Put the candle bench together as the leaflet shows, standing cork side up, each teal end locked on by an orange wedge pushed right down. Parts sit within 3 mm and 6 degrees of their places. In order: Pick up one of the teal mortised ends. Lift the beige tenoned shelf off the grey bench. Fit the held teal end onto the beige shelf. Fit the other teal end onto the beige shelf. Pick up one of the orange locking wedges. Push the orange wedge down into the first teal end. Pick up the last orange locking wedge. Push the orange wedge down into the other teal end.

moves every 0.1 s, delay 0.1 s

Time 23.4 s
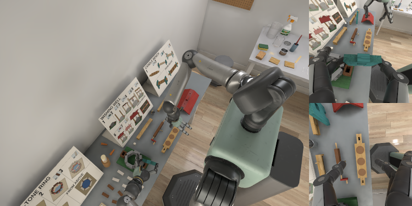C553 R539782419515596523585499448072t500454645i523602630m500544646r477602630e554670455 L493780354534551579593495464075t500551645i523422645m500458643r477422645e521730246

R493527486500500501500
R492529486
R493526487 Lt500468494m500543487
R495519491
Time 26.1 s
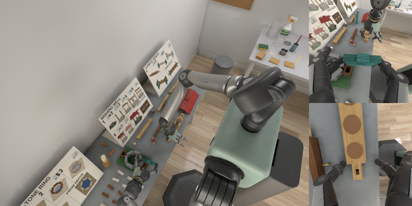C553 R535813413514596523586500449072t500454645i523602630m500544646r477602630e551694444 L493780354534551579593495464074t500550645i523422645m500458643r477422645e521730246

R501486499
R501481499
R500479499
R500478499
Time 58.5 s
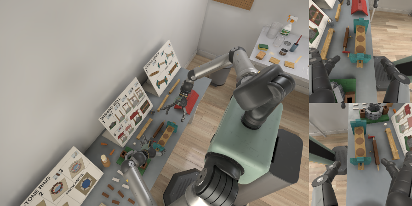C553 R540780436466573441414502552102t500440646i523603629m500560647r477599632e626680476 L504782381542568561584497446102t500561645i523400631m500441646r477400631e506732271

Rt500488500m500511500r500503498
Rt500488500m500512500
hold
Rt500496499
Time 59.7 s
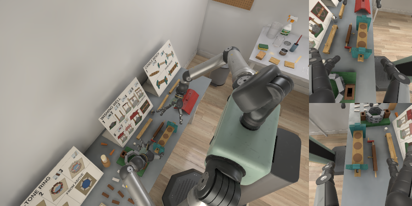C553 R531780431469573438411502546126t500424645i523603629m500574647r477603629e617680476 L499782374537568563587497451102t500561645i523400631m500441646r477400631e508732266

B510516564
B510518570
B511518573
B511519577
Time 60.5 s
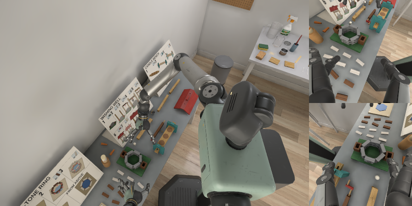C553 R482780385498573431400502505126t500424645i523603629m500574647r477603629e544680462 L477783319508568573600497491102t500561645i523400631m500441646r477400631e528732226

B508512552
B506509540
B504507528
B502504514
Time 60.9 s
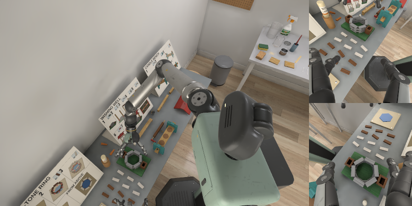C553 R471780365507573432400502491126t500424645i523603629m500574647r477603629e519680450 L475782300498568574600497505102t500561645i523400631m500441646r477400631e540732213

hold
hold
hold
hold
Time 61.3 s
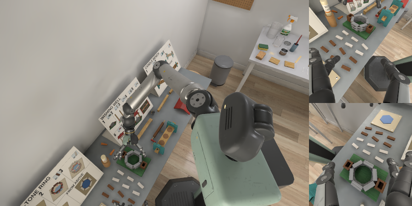C553 R470780363508573432401502490126t500424645i523603629m500574647r477603629e515680447 L475782298497568574600497507102t500561645i523400631m500441646r477400631e542732212

hold
hold
hold
hold
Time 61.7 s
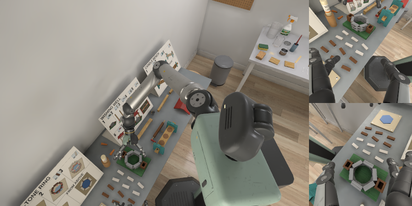C553 R470780363508573432401502490126t500424645i523603629m500574647r477603629e515680447 L474782298497568574600497507102t500561645i523400631m500441646r477400631e542732212

R501499500 Li500497498m500501500r500497498
R497499501502502500500t500504500m500496500 L501499500501497499500t500497500m500505500
R492498503505504500500t500505500m500495500 L500499501503494497500t500493500m500508500
R486496505508506499500 L499498502505489494500t500490500m500510500
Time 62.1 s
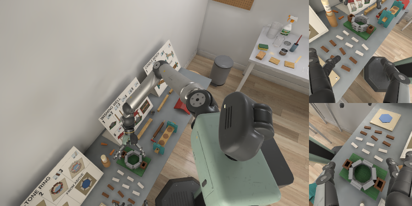C553 R469780364507574433400502492126t500427645i523603629m500571647r477603629e515680447 L474782298496567574599496510098t500560645i523398630m500444646r477398630e542732212

R480496507511508498500t500504499m500497499 L498498503506485491500t500490500m500511500
R473496510514510498500t500501500m500498500 L497497504508481490500t500492500m500511495
R469495512516512498500t500505502i500497502m500491502r500497502 L497497505509478488500t500494500m500512491
R467494512517513498500t500501500i500501500m500499500r500500499 L497497506510476487500t500494498m500511487
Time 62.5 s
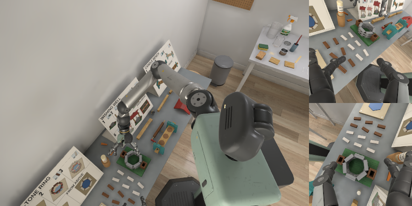C553 R458779369501585447400505506119t500430645i523602629m500567647r477602629e512679446 L473781300486561578593480532074t500550645i523397629m500458644r477398629e549735213

R468495512517514498500t500503501i500500501m500495501r500499500 L496496506511477487500t500493495m500510489
R468495511518513498500t500508502i500497503m500488502r500497503 L497497505512478488500t500492492m500510493
R468496511518513498500t500499499i500501500m500502499r500502499e469496476 L496497505513479488500t500491489m500503497
R466496511518513498500t500499498r500502499 L496497506515479487500t500490488m500503499
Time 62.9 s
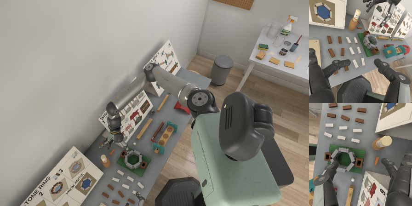C553 R444777375496595469404505527105t500435647i523600631m500558649r477600631e503678440 L471780303470552580571457555052t500541640i523397629m500471631r477397629e561739219

R467496512517513498500t500497498 L496496506516480487500t500490491m500503499
R472496510515511498500t500498499 L497497505514483489500t500492495
R476496509514510499500 L498498504511485491500t500496500m500501500
R483497506510507499500 L499498503508489493500t500504505i500501501m500504499r500501501
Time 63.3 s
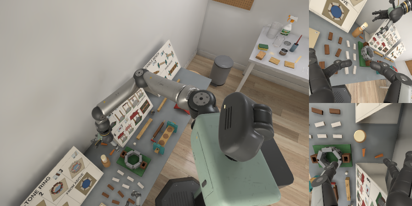C553 R430776381496600493411500545115t500433645i523603629m500565647r477603629e490677429 L468779306457542580545433559038t500530628i523397629m500474630r477397629e571742227

R490498504507504500500 L500498502505493496500t500506502i500499500m500501500r500499500
R495499502504502500500 L500499501503496498500t500501499
R500499500 L502500500t500497498
hold
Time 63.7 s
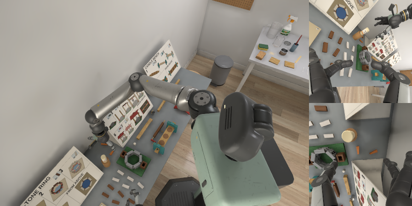C553 R426776383497600502414497550116t500432645i523603629m500565647r477603629e484677422 L468779307452539578535427558040t500533630i523397629m500475630r477397629e576743232

hold
Lt500496499
Li500501500m500504499r500501500
Lt500498499i500499499m500500501r500499499
Lt500498499i500499499m500503499r500499499
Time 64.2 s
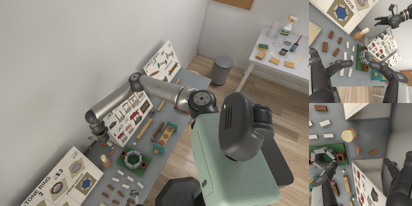C553 R426776383497600502413497550116t500432645i523603629m500565647r477603629e484677421 L468779306452539578535427558034t500528629i523400631m500477630r477400631e576743232

R501500500 Lt500499500i500496496m500498501r500496496
R501503502
R502507504
R503514509 Lm500499500
R503520512
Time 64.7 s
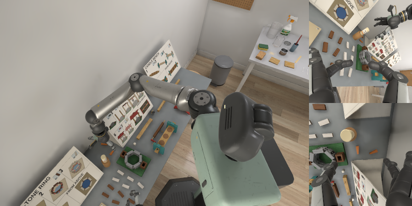C553 R426777384497600502413497550116t500432645i523603629m500565647r477603629e484677422 L468779306452539578535427558034t500527629i523400631m500475631r477400631e576743232

R502524513
R502525512e501509497
R501526510
R501525507
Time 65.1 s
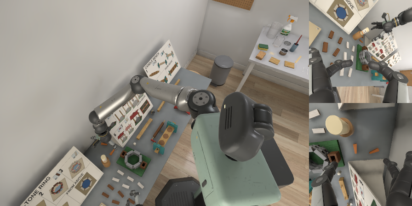C553 R427788389498600502413497550116t500432645i523603629m500565647r477603629e485682422 L468779307452539578535427558034t500527629i523400632m500475631r477400632e576743232

R501525505
R501523504
R501520503
R501517502
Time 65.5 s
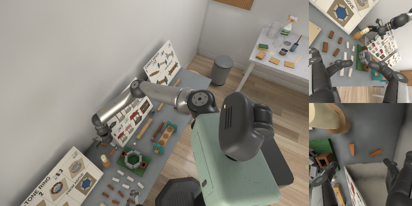C553 R427799392498600502413497550116t500432645i523603629m500565647r477603629e485687418 L468779306452539578535427558034t500527629i523400632m500475631r477400632e576743232

R502512501
R502507500
hold
hold
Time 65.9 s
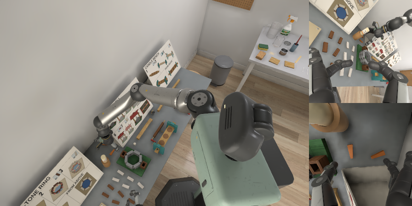C553 R427805392498600502413497550116t500432645i523603629m500565647r477603629e485690416 L468779306452539578535427558034t500527629i523400632m500475631r477400632e576743232

hold
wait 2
R501504499
R502509499
R502512499
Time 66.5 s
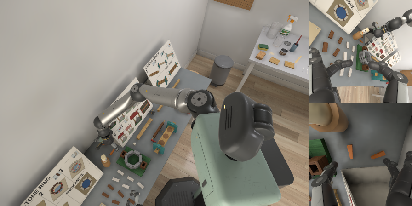C553 R427806392497600502413497550116t500432645i523603629m500565647r477603629e485691416 L468779307452539578535427558034t500527629i523400632m500475631r477400632e576743232

R502513499
R501511499
R501507499
R501505499
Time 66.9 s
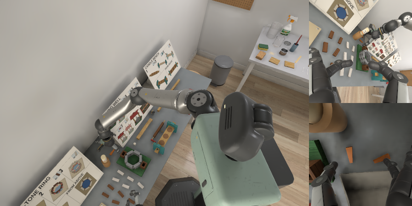C553 R427812392498600501413497550116t500432645i523603629m500565647r477603629e485695413 L468779306452539578535427558034t500527629i523400632m500475631r477400632e576743232

R502505499
R502503500
R501503500
L500499500
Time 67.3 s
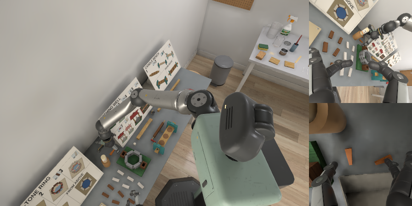C553 R427813392497600502414496550118t500432645i523603629m500568646r477603629e485696412 L468779306452539578535427558034t500527629i523400632m500475631r477400632e576743232

R501502499m500497501
R501502498m500496502
R501502496m500495502
R499502493m500494502
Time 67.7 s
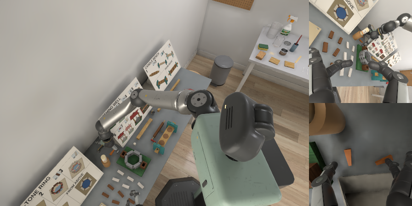C553 R427814392496600502414496550120t500432645i523603629m500569645r477603629e485696411 L468778306452539578535427558034t500527629i523400632m500475631r477400632e576743232

R498502492m500493502
R497502490m500492502
R497502489t500501501
R497502488t500502501m500491503e493500484
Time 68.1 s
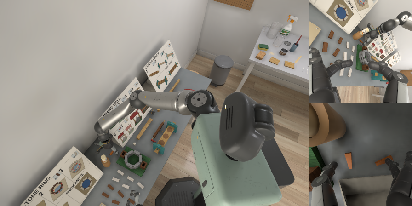C553 R425814389496600502414496550120t500431644i523603629m500569646r477603629e484696409 L468778306452539578535427558034t500527629i523400632m500475631r477400632e576743232

R497502489
R497501491m500491503
R499500493m500491502
R501497496m500491502
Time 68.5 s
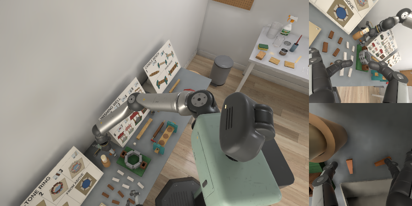C553 R423813385496600503414495550118t500432645i523603629m500567646r477603629e481696405 L468778306452539578535427558034t500527629i523400632m500475631r477400632e576743232

R502493498t500500499
R502488500
R502483499t500499500m500502500
R502483499m500506499
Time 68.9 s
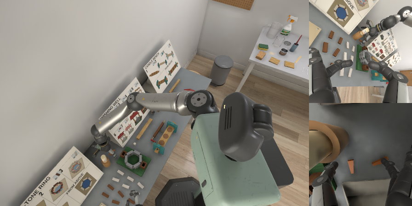C553 R423811384497600502413497550109t500433645i523603629m500559648r477603629e481695405 L468779306452539578535427558034t500527629i523400632m500475631r477400632e576743232

R501487500
R501493500m500504499
Rm500502499
hold
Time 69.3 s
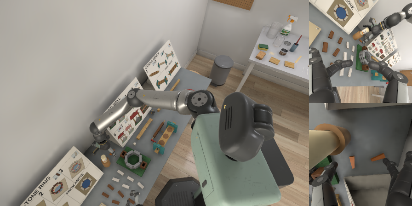C553 R423806384497600502413497550116t500432645i523603629m500565647r477603629e481692408 L468778306452539578535427558034t500527629i523400632m500475631r477400632e576743232

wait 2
Rt500504500m500497500
R502499500t500508500m500493500
R503500500500501500500t500511500m500491500
R503501501500502500500t500510500m500490500
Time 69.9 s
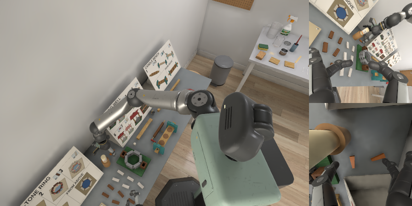C553 R423806384498600502414497550107t500437645i523603629m500561647r477603629e481692409 L468778306452539578535427558034t500527629i523400632m500475631r477400632e576743232

R503501501500502500500m500489500
R504501501500502500500t500505500m500489500
R504501501500503500500t500505500m500488497
R504501502t500507499m500488492
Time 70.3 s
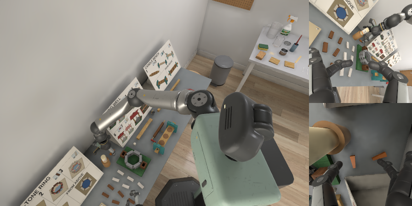C553 R424807385498600502415497553086t500445645i523603629m500548647r477603629e482692409 L468778306452539578535427558034t500527629i523400632m500475631r477400632e576743232

R504501502500502500500t500508499m500489488
R505502501500503500500t500509497m500490487
R504502501499503500500t500509494m500490491
R504501501499502499500t500509492m500491496
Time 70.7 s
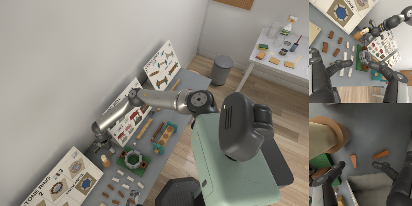C553 R425808386498600502417498556062t500454644i523603629m500533633r477603629e483693410 L468778306452539578535427558034t500527629i523400632m500475631r477400632e576743232

R504500501500502499500t500509489m500497499
R504501501500502500500t500509489m500496500
R504501501500502500500t500510492
R504501501500503500500t500508496
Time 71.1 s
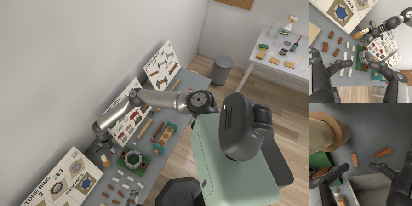C553 R427809386499600501419499559043t500466632i523603629m500526631r477603629e483694411 L468779306452539578535427558034t500527629i523400632m500475631r477400632e576743232

R504501501t500499503i500499501m500498499
R504501502500502500500t500498503i500497503m500494497r500498502
R504501502500503500500t500497500i500500501m500501500r500500499
R504501501500503500500t500501498m500502501
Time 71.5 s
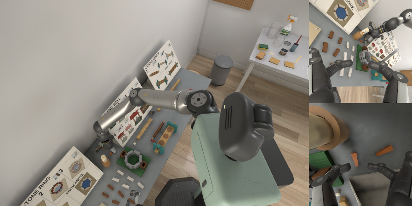C553 R428810387499600501421499562036t500468631i523602630m500522629r477602630e484694412 L468778306452539578535427558034t500527629i523400632m500475631r477400632e576743232

R504501501500502500500t500502498i500501499r500501499
R504501501499502500500
R504501501499502499500t500504499
R504501501500502499500i500502498r500504497
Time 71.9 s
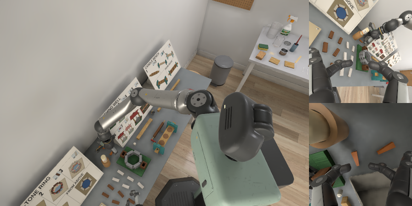C553 R429811388500600500424500565038t500470629i523601631m500525631r477600632e485695413 L468778306452539578535427558034t500527629i523400632m500475631r477400632e576743232

R503501500500502500500
R503501500500502500500t500502500r500502498
R503500501
R502500500500501500500e502505498
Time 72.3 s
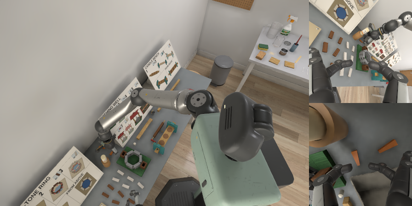C553 R430812388500600500426500567035t500473629i523601631m500525631r477603629e485696413 L468778306452539578535427558034t500527629i523400632m500475631r477400632e576743232

hold
R502499500
hold
hold
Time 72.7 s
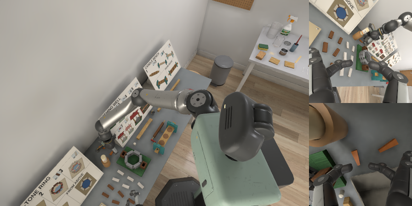C553 R430812388500600500426500567035t500473629i523601631m500525631r477603629e486697413 L468779306452539578535427558034t500527629i523400632m500475631r477400632e576743232

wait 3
R501499500
hold
hold
R501502500
R501505500
R501508500
R501510499
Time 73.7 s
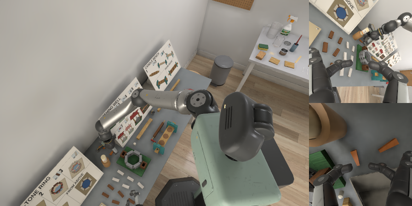C553 R430813389501600500426500567035t500473629i523601631m500525631r477603629e486697412 L468778306452539578535427558034t500527629i523400632m500475631r477400632e576743232

R501509500
R501507500
R501504499
R501502499
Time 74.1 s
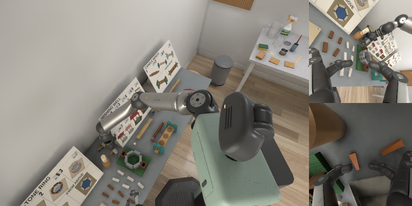C553 R430817388501600500426501567035t500473629i523601631m500525631r477603629e486700409 L468778306452539578535427558034t500527629i523400632m500475631r477400632e576743232

R501500500
hold
hold
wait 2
Rt500503500i500502498m500496500
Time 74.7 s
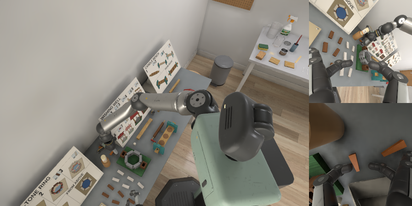C553 R430818388501600500426501567035t500473629i523601631m500525631r477603629e486700409 L468779306452539578535427558034t500527629i523400632m500475631r477400632e576743232

Rt500504500m500495500
Rt500504500m500495500
Rt500504500m500495500
Rm500495500
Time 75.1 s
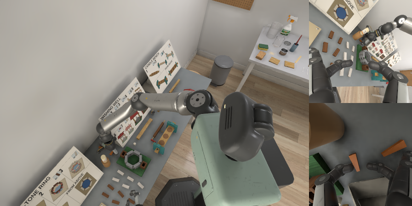C553 R430818388500600500426500567027t500476629i523601631m500520631r477603629e486700409 L468779306452539578535427558034t500527629i523400632m500475631r477400632e576743232

Rt500503500m500495500
Rt500503500m500495500
Rt500504500m500495500
Rt500504500m500495500
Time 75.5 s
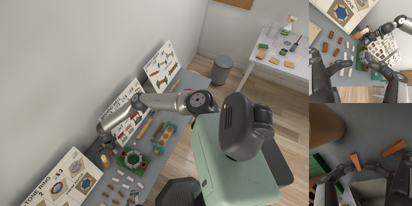C553 R430818388500600500426500567018t500479630i523601631m500515631r477603629e486700409 L468778306452539578535427558034t500527629i523400632m500475631r477400632e576743232

Rt500505499m500496500
Rt500505499m500497500
Rt500505499
Rt500504500
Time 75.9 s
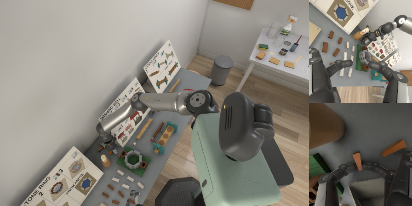C553 R430818388500600500426500567009t500484629i523601631m500510631r477603629e486700409 L468778306452539578535427558034t500527629i523400632m500475631r477400632e576743232

Rt500500499i500502498m500497498r500499501
Rt500501498i500500499m500494496r500496503
Rt500503497i500496503m500491495r500494505
Ri500494505r500494505
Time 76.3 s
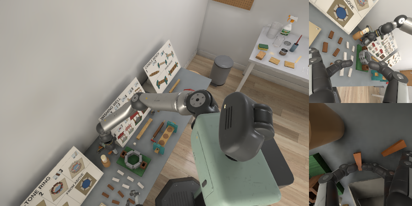C553 R430818388500600500426500567007t500485629i523599632m500509630r477600631e486700409 L468778306452539578535427558034t500527629i523400632m500475631r477400632e576743232

Rt500505498i500493505r500494505
Ri500493505r500494505
Ri500493505r500494505
Rm500492496r500493505
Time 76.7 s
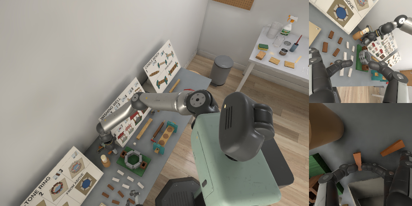C553 R430818389500600500426500567006t500485629i523596635m500509630r477596635e486700409 L468778306452539578535427558034t500527629i523400632m500475631r477400632e576743232

R503498499
R503494499i500493505
R502490499i500493504r500493504
R501483499i500494504r500493504
